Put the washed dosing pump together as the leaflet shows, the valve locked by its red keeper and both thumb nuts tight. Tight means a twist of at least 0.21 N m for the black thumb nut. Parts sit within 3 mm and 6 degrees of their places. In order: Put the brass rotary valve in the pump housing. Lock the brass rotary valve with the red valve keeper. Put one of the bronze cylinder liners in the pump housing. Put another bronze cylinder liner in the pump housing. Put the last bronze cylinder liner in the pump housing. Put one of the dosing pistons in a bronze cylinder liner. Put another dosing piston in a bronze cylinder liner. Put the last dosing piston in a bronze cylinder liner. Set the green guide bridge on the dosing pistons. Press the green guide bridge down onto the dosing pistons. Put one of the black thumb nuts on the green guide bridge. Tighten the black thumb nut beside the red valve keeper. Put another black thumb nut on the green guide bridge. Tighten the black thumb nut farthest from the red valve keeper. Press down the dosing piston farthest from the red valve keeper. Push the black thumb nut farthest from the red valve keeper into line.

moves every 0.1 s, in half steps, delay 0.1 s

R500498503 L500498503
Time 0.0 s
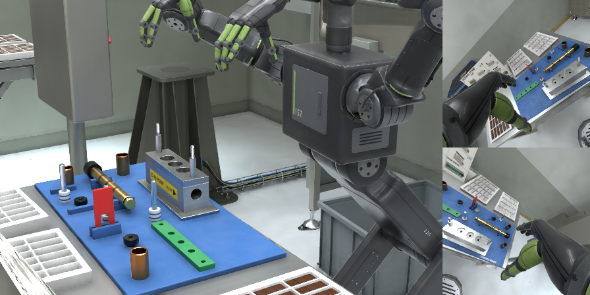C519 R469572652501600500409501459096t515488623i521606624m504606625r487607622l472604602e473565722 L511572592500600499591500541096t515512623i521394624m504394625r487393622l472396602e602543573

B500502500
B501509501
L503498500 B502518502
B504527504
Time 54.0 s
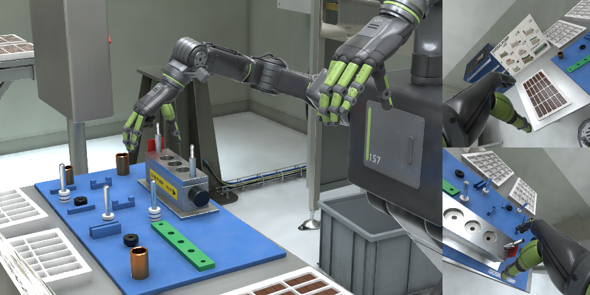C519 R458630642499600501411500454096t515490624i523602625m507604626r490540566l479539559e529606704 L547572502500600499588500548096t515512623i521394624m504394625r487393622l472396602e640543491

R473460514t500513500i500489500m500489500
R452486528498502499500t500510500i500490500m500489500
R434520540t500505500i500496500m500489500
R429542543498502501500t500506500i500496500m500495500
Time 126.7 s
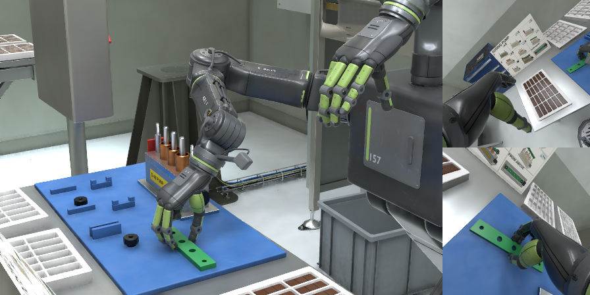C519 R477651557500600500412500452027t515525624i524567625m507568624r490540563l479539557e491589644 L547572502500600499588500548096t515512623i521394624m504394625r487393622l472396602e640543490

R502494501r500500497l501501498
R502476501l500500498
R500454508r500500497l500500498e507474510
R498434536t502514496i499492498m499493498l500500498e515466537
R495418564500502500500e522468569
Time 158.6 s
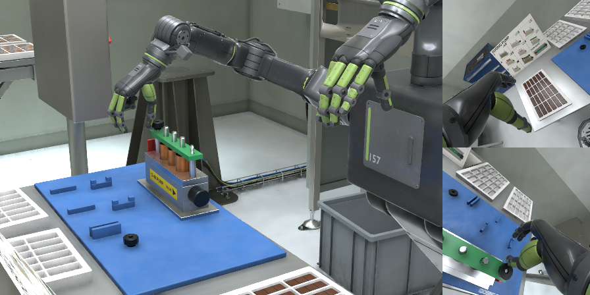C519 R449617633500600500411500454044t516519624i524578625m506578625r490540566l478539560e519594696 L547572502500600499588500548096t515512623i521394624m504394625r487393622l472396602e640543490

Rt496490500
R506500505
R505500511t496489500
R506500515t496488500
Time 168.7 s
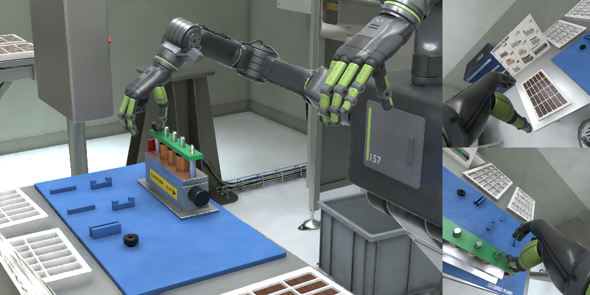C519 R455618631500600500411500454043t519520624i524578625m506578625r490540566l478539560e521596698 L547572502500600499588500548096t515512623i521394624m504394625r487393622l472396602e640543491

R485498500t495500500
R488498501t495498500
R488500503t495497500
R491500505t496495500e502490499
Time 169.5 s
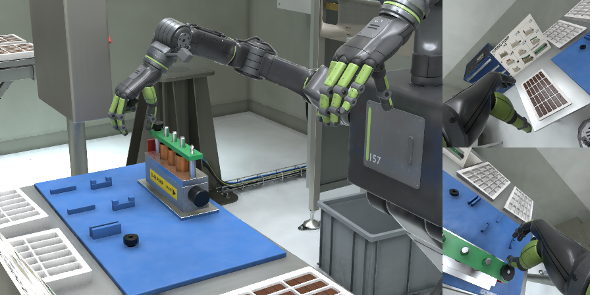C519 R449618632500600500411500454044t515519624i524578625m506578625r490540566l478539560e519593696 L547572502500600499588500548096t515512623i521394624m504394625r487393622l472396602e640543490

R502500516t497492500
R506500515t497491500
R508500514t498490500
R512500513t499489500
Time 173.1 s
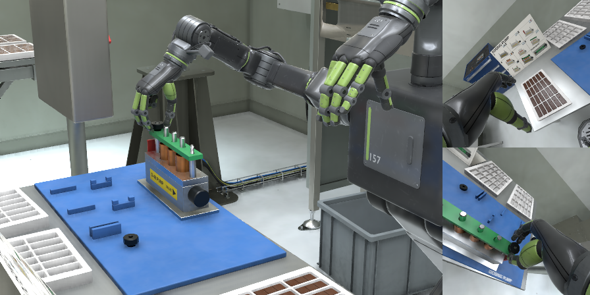C519 R461618639500600500411500454030t515524625i524568625m506569625r490540566l478539560e526601702 L547572502500600499588500548096t515512623i521394624m504394625r487393622l472396602e640543490

Rt500501500i500495500m500495500
Ri500495500m500495500
Rt500503499i499499500m500499500
Rt501518496i498493498m500495498r500501498l501500498
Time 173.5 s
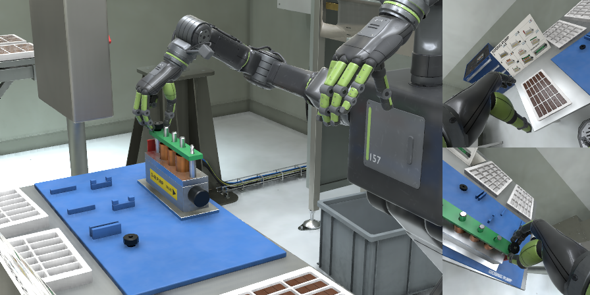C519 R461618639500600500411500454025t515524625i524564626m506565626r490540566l478539560e526601702 L547572502500600499588500548096t515512623i521394624m504394625r487393622l472396602e640543490

Rt503532489i498487495m499489494r500500497l501500497
Rt504540483i498482493m499484492
Rt504538483m499484492r500500497l501500497
Ri496482493m500483492r500500497
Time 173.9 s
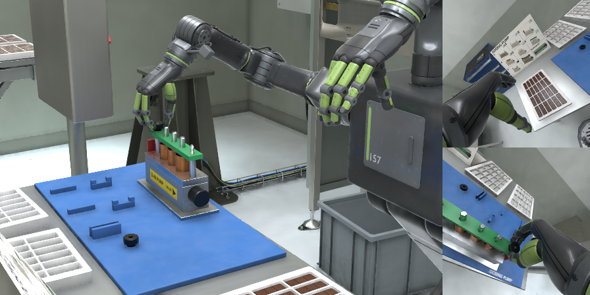C519 R461618639500600500411500454020t516528624i525562625m506565625r490540563l479539557e526601702 L547572502500600499588500548096t515512623i521394624m504394625r487393622l472396602e640543490

Rm500482492l501501498
Rr500500497l500500498
hold
Rr500501497l500500498
hold
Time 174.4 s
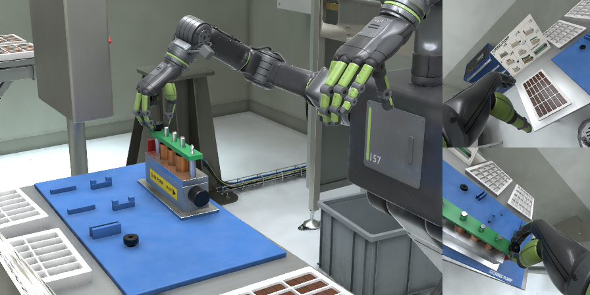C519 R461618638500600500411500454020t516529624i523563625m506565625r490540559l479539554e526601702 L547572502500600499588500548096t515512623i521394624m504394625r487393622l472396602e640543490

hold
Rt503537483r499501498l500501498
hold
hold
Rr500502499l500501499
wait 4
R498496499501512502500
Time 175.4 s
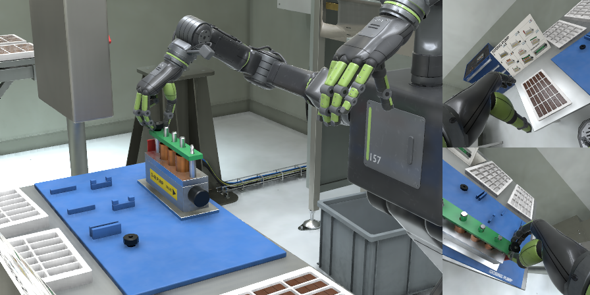C519 R461618638500600500411500454020t516529624i523563625m506565625r490543556l478541551e526601702 L547572502500600499588500548096t515512623i521394624m504394625r487393622l472396602e640543490

R498496501501524502500
R498496501501528502500
R498496501500528500500t502536484
R498496501500528500500
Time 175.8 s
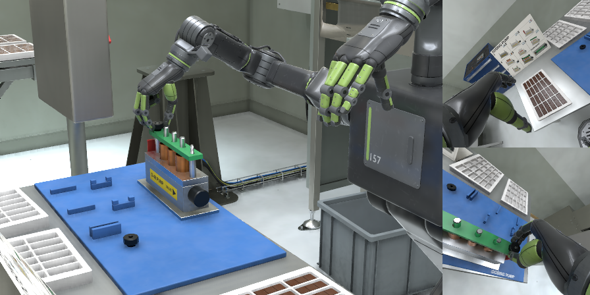C519 R461618638500600500405500468020t516529624i523563625m506565625r490543556l478541551e526600701 L547572502500600499588500548096t515512623i521394624m504394625r487393622l472396602e640543490

R498496501501530502500
R498496501501530502500
R499496502500528500500
R499496502500528500500
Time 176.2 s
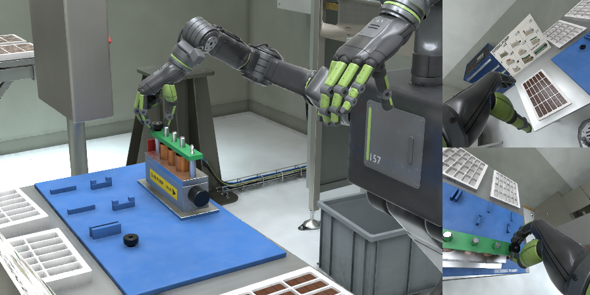C519 R461618638500600500401500489020t514529624i523563625m506565625r490543556l478541551e524598700 L547572502500600499588500548096t515512623i521394624m504394625r487393622l472396602e640543490

R499496502501530502500
R499496502501530502500
R499496502501528502500
R499496502500528500500
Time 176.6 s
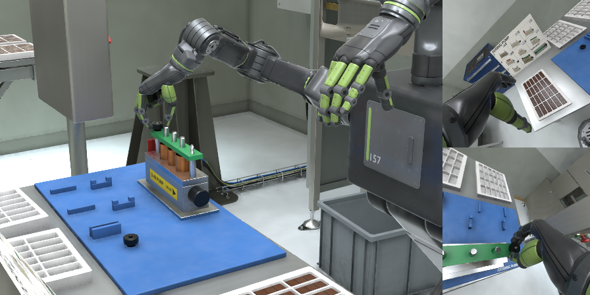C519 R461618638500600500400500510020t514529624i523563625m507565625r490543556l478541551e521596698 L547572502500600499588500548096t515512623i521394624m504394625r487393622l472396602e640543491

R501496502500528500500e491478490
R501496502501528502500
R501496504501530502500
R501496504500530500500
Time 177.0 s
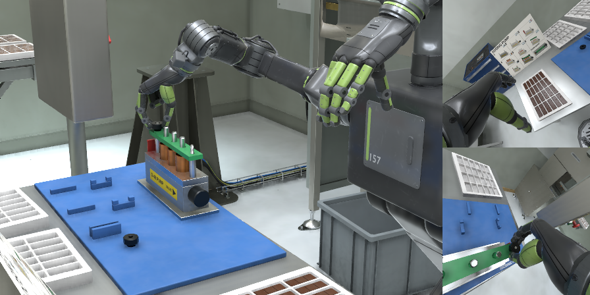C519 R461618638500600500405500530020t514529624i523563625m507565625r490543556l478541551e519592696 L547572502500600499588500548096t515512623i521394624m504394625r487393622l472396602e640543490

R501496504500528500500t505536484i498482493
R501496504500528500500
R501496504501530502500
R501496504501530502500
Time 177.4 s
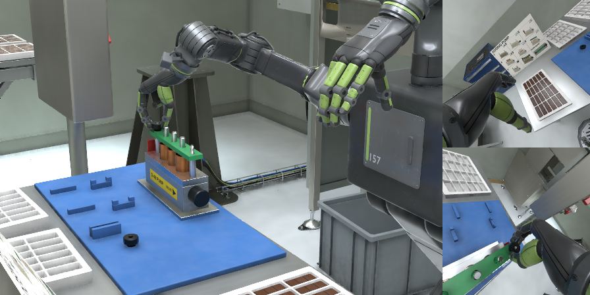C519 R461618638500600500413500549020t514529624i525562625m507565625r490543556l478541551e516588692 L547572502500600499588500548096t515512623i521394624m504394625r487393622l472396602e640543491

R503496503500526500500
R503496503500516500500
hold
hold
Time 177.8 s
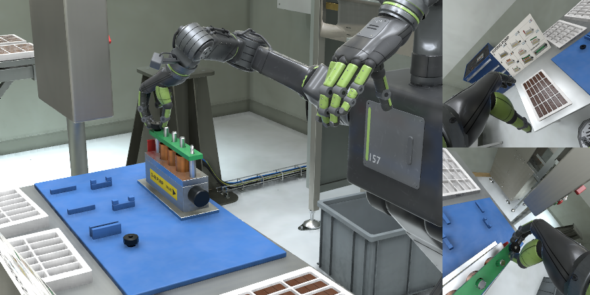C519 R460618638500600500421500562020t514529624i525561625m507565625r490543556l478541551e514586689 L547572502500600499588500548096t515512623i521394624m504394625r487393622l472396602e640543491

R502498501500500500500
Rt506536484i496484494m499481491
hold
hold
Rt504532487i497486495m498483492
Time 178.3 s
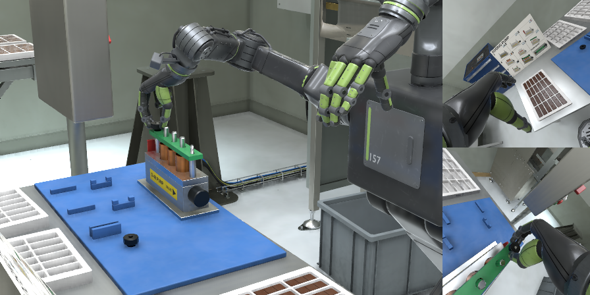C519 R461618638500600500421500561020t515529624i525562625m507565625r490543556l478541551e514586689 L547572502500600499588500548096t515512623i521394624m504394625r487393622l472396602e640543491

Rt501514496i498494498m499493497
Rt499499500i500501500m500501500
Rt500497500i500503500m501503500
Rt500496500i500504500m501505500
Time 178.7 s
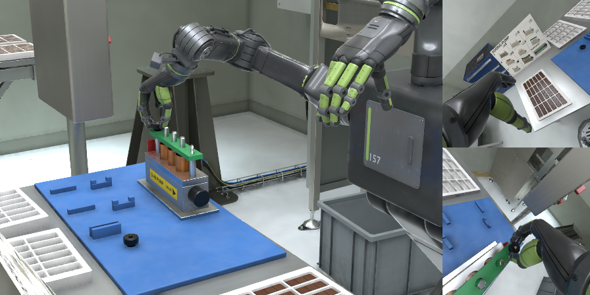C519 R461618639500600500421500562023t515527625i525564625m506566625r490543556l478541551e514586689 L547572502500600499588500548096t515512623i521394624m504394625r487393622l472396602e640543491

Rt500487500i500514500m501514500r500499504l500500502
Rt500485499i499516499m500513500l500499503
Rt500491500i499511500m500507500r500498507l501498506
Rt500498500i499503500m499501500l500499504
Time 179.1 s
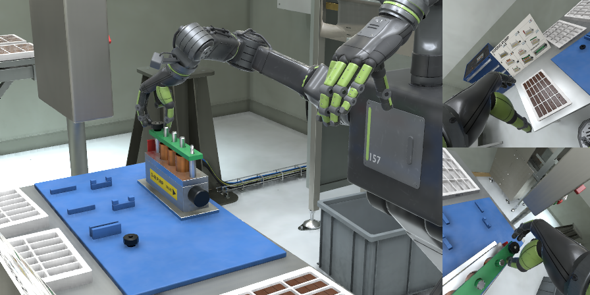C519 R461618639500600500421500562049t515514624i525578625m507579625r490542559l478541553e514586689 L547572502500600499588500548096t515512623i521394624m504394625r487393622l472396602e640543491

Rr500500503
Rt500502500r500500502l500500502
Rr500500502
Rr500499503
Rl501500502
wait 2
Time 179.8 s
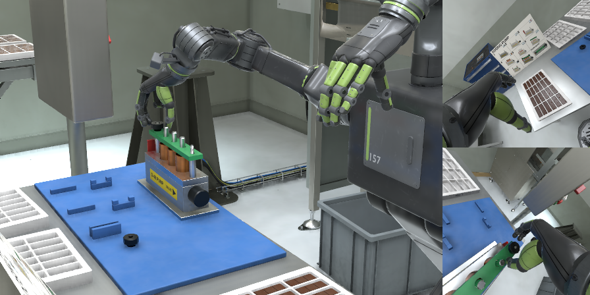C519 R461618639500600500421500562048t515515624i524578625m506579625r490540566l479539559e514586689 L547572502500600499588500548096t515512623i521394624m504394625r487393622l472396602e640543490

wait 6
R502496499500484500500
R502496499502464499500
R502496499500446500500
R502496501500432500500
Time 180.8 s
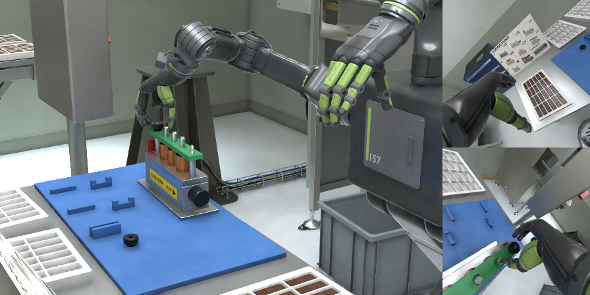C519 R461618639500600500414500551048t515515624i524578625m506579625r490540566l479540559e515588691 L547572502500600499588500548096t515512623i521394624m504394625r487393622l472396602e640543490

R502496501500424500500
R502498499500424500500
R501498498500424500500
R501498498502428499500
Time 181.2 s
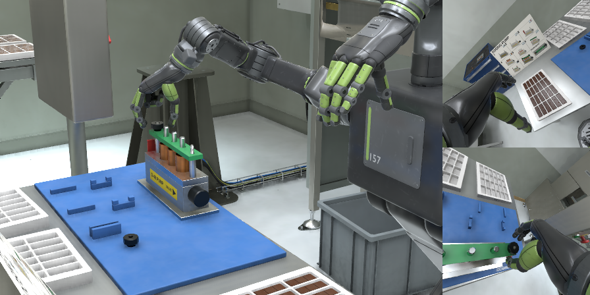C519 R461617639500600500400500499048t515515624i524578625m506579625r490540566l479540559e522597699 L547572502500600499588500548096t515512623i521394624m504394625r487393622l472396602e640543490

R500498500500442500500
R500498500500458500500
R502498499500478500500
hold
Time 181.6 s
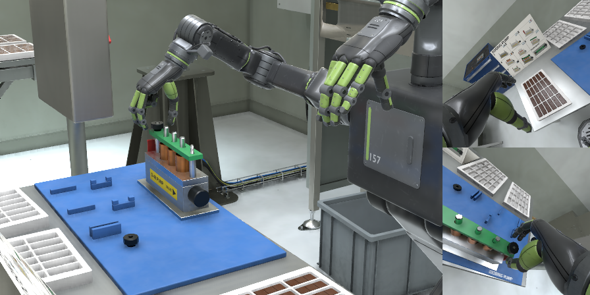C519 R461617639499600500410500457048t515515624i524578625m506579625r490540566l479540559e526601702 L547572502500600499588500548096t515512623i521394624m504394625r487393622l472396602e640543490

R501498498
hold
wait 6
R496498495
R491498490
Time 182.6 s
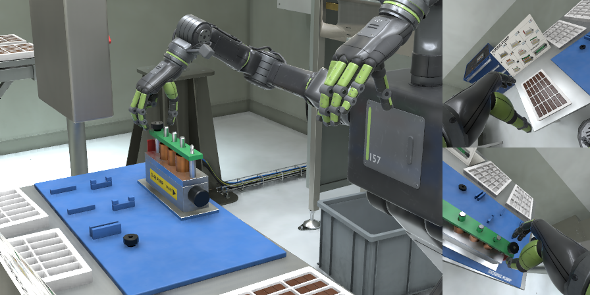C519 R461617639499600500411500454048t515515624i524578625m506579625r490540566l479540559e526601702 L547572502500600499588500548096t515512623i521394624m504394625r487393622l472396602e640543490

R487500489
R489500491499498498500
R492498488
R496498485500500500500
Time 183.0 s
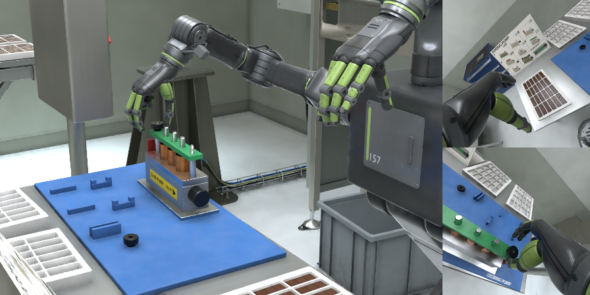C519 R458617637500600500411500454049t515514624i524578625m506579625r490540566l479540559e524599701 L547572502500600499588500548096t515512623i521394624m504394625r487393622l472396602e640543491

R497498484
R499498484t501505500
R498498486t501507500
R496498487t502508500
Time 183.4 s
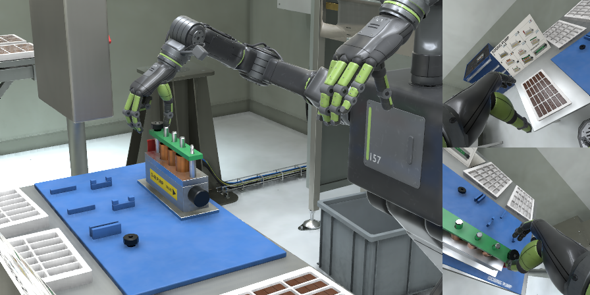C519 R458617635500600500411500454053t514510624i524578625m506579625r490540566l479540559e523598699 L547572503500600499588500548096t515512623i521394624m504394625r487393622l472396602e640543491

R494498487t502510500
R492498488
R490498488t500510499
R489498491t499510499
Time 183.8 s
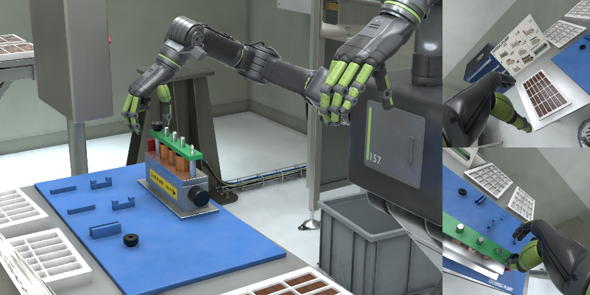C519 R457617633501600500411501454051t517512625i524578625m506579625r490540566l479540559e522597698 L547572502500600499588500548096t515512623i521394624m504394625r487393622l472396602e640543491

R490498493t498508499
R490500495t497506499e499486496
R491500496t497501500e496486495
R491496498t497499500
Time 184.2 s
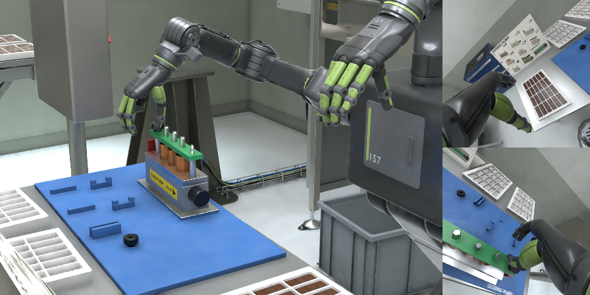C519 R454618631501600500411501454042t517522624i524578625m506579625r490540566l479540559e520595697 L547572502500600499588500548096t515512623i521394624m504394625r487393622l472396602e640543491

R491500498t497497500
R490498501t497496500
R492498500t498495500
R492498502t499495500
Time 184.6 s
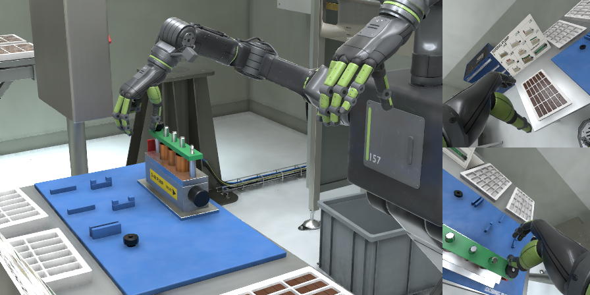C519 R452618631500600500411500454043t514520624i524578625m506579625r490540566l479540559e520593696 L547572502500600499588500548096t515512623i521394624m504394625r487393622l472396602e640543491

R493498504t499495501
R493498506t499495501
R496498507
R496500509t497495500
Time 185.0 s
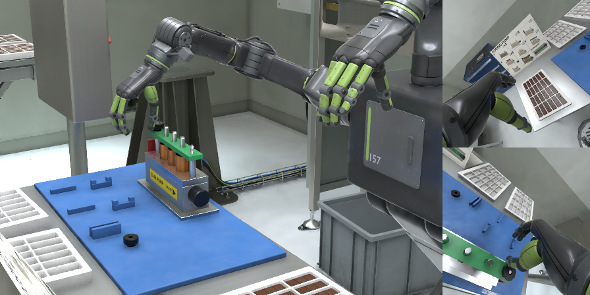C519 R450618631500600500411500454046t516517624i524578625m506579625r490540566l479540559e519593696 L547572502500600499588500548096t515512623i521394624m504394625r487393622l472396602e640543491

R497500511
R499500513t496495500
R501500512t495494500
R502500514
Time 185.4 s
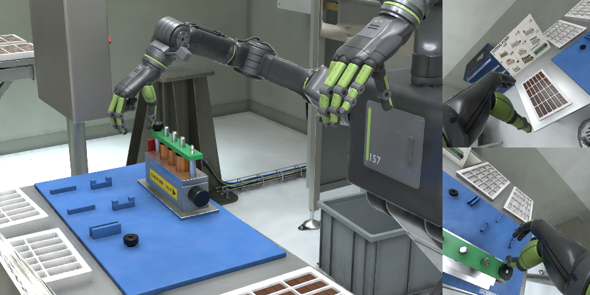C519 R449618633500600500411500454046t517518624i524578625m506579625r490540566l479540559e519593696 L547572502500600499588500548096t515512623i521394624m504394625r487393622l472396602e640543491

R504500513t495492500
R508500514
R512500511t497491500
R513500511t499490500
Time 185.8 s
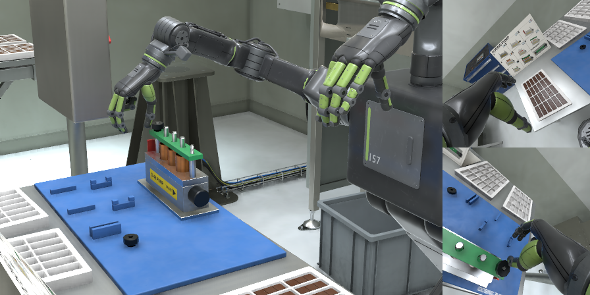C519 R449618636500600500411500454045t513519624i524578625m506579625r490540566l479540559e520594697 L547572502500600499588500548096t515512623i521394624m504394625r487393622l472396602e640543491

R513498509t501489500
R514498506t503488500
R516498506t505489500
R518498503t506491500
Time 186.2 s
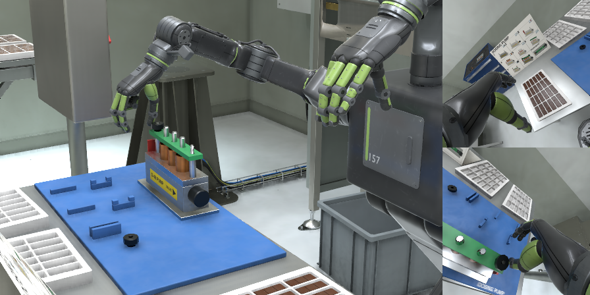C519 R450618638500600500411500454048t510516624i524578625m506579625r490540566l479540559e522596698 L547572502500600499588500548096t515512623i521394624m504394625r487393622l472396602e640543491

R517498501t507492501
R519498501t507491501
R520500498t508491501
R522500496t509489501
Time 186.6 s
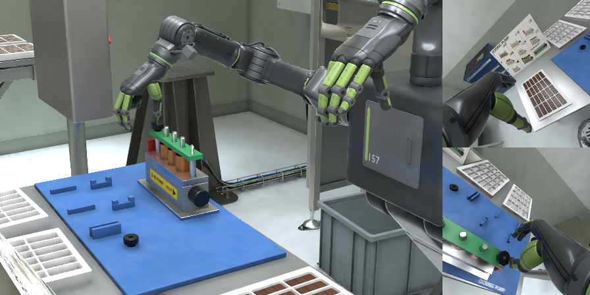C519 R452618639500600500411500453046t510517624i524578625m506579625r490540566l479540559e523597699 L547572502500600499588500548096t515512623i521394624m504394625r487393622l472396602e640543490

R523500493t511488501
R523500491t513487501
R519496488t514490500
R514496490t509499500
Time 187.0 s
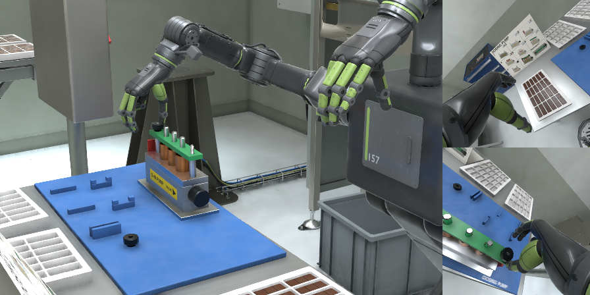C519 R455618639501600500412501453057t515507625i524578625m506579625r490540566l479540559e524598700 L547572503500600499588500548096t515512623i521394624m504394625r487393622l472396602e640543490

R516498497t500505500
R520500503t494509500
R520500505t493509500
R516498506t495506500
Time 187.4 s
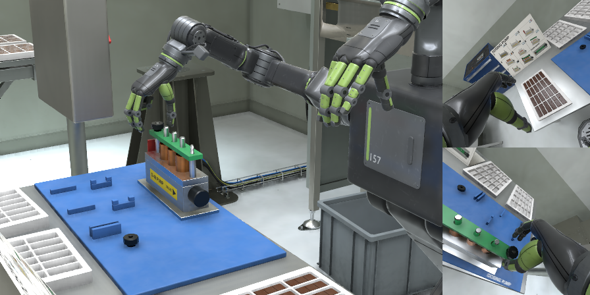C519 R459618638500600500411500454054t520509625i524578625m506579625r490540566l479540559e525600701 L547572502500600499588500548096t515512623i521394624m504394625r487393622l472396602e640543490

hold
R504496499t499501500
hold
hold
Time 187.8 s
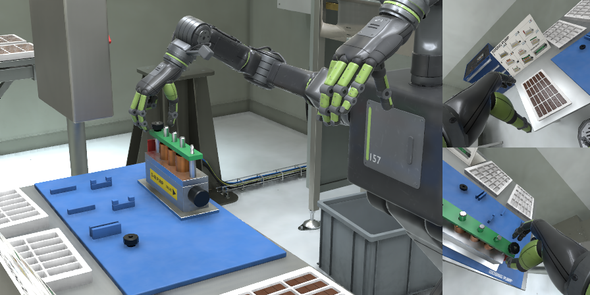C519 R461618639500600500411500454049t516515625i524578625m506579625r490540566l479540559e526601702 L547572502500600499588500548096t515512623i521394624m504394625r487393622l472396602e640543491

Rt500505500i500495500m500495500
R502496499
Ri500495500m500495500
Rt500504500i500495500m500495500
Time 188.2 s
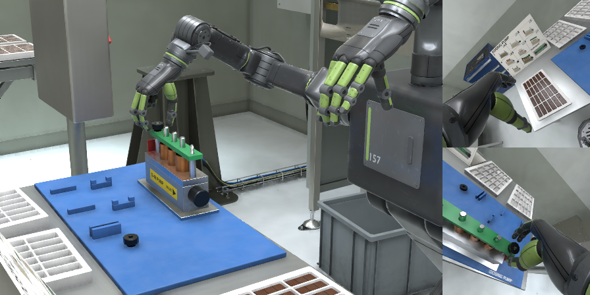C519 R461618639500600500411500454040t516519625i524574625m506575625r490540566l479540559e526601702 L547572502500600499588500548096t515512623i521394624m504394625r487393622l472396602e640543491

Rt499504500i500495500m500495500
Rt499504500i500495500m500495500
Rt500505500i500495500m500495500
Rt500505500i500495500m500495500
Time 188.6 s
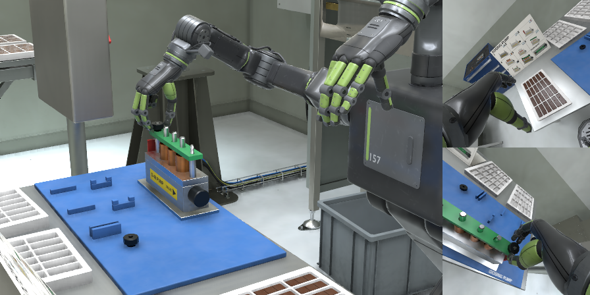C519 R461618639500600500411500454031t515523625i524568625m506569625r490540566l479540559e526601702 L547572502500600499588500548096t515512623i521394624m504394625r487393622l472396602e640543491

Rt500505500i500495500m500495500
Rt500500499i500495500m500495500
Rt500503500i499499500m500499500
Rt501517496i498493498m500493497r500500498l500500499
Rt503531489i498487495m499488494r500500497l500500497
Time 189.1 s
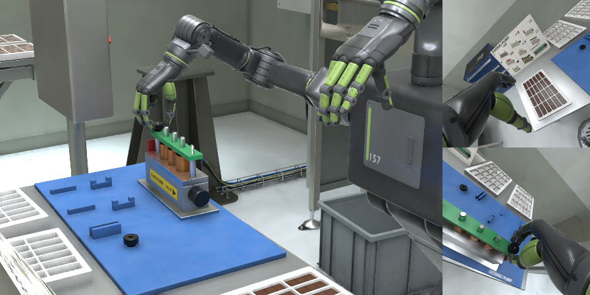C519 R461618639500600500411500454025t515524625i524564626m506565626r490540566l479540559e526601702 L547572502500600499588500548096t515512623i521394624m504394625r487393622l472396602e640543491

Rt505539483i497482493m499483492
Rm499483492r500500497
Rt503534486r500500497l501501498
Rt503537484i497481493m500481491l501501498
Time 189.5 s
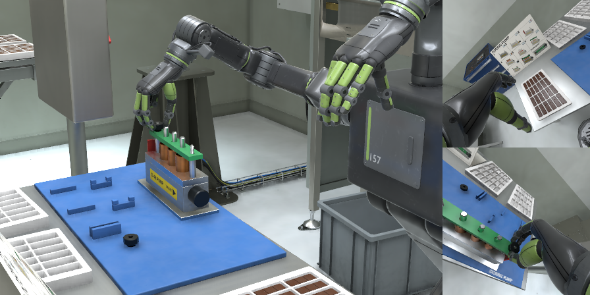C519 R461618639500600500411500454020t516528624i523563625m505564625r490540563l479540557e526601702 L547572502500600499588500548096t515512623i521394624m504394625r487393622l472396602e640543491

Rr500500497l501501498
Rr500500497l500500498
Ri498482493l500500498
R500498500501502502500r500501497l500500498
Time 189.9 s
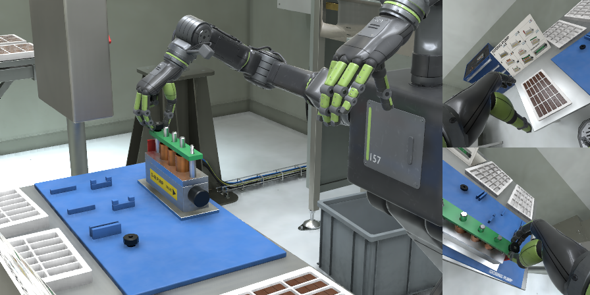C519 R461618638500600500411500454020t516528624i523563625m505564625r490540559l479541554e526601702 L547572502500600499588500548096t515512623i521394624m504394625r487393622l472396602e640543491

R498498501501512502500
R498498499500522500500
R498498499500528500500r499501499l500501499
R498498501500530500500
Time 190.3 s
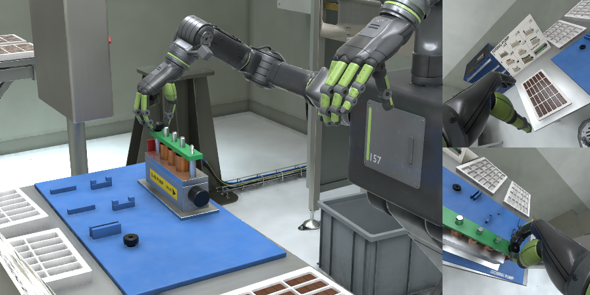C519 R461618638500600500407500463020t514528624i525561625m506564625r490541557l479541552e526600702 L547572502500600499588500548096t515512623i521394624m504394625r487393622l472396602e640543491

R499498502501530502500
R499498502501528502500r500502499
R499498502500528500500
R499498502500530500500
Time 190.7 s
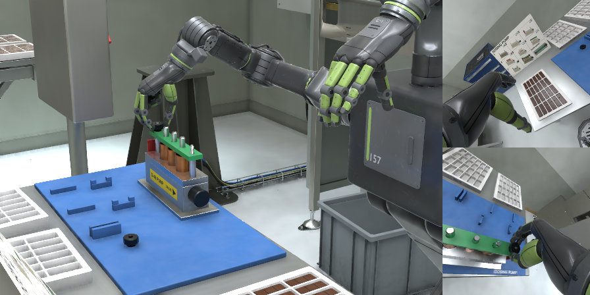C519 R461618638500600500401500483020t510528624i525561625m506565625r490542556l478542551e525599701 L547572502500600499588500548096t515512623i521394624m504394625r487393622l472396602e640543491

R497498505500530500500t511537484
R499496504500530500500
R499496504500530500500
R499498504501530502500
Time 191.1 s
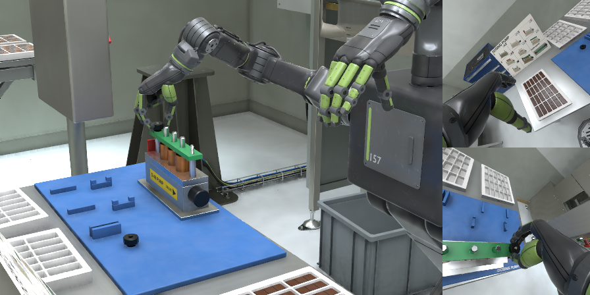C519 R461618638500600500400500504019t510528624i525560625m506565625r490543556l478542551e522597699 L547572502500600499588500548096t515512623i521394624m504394625r487393622l472396602e640543491

R499498504502530501500t513537483m499479490
R499496504502530499500
R500496506500530500500e487478485
R502496506500530500500t515537483i496486494
